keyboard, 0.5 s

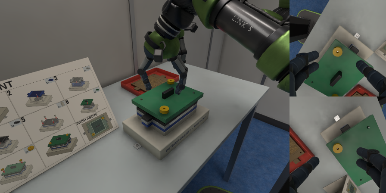R 102 231 630, 1 100 -4, 26 -4 -96, 69, tips 0 -43 145, 12 43 147, -12 42 146. L 42 231 424, 4 100 -1, -96 4 27, 69, tips 0 43 145, 12 -43 147, -12 -43 146. Base. Camera 467, -2 53 85, 100 4 0

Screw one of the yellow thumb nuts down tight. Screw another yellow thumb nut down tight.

R> d55 r10 w17 i2 e2 j1 L> a21 r10 s53 q3 j2
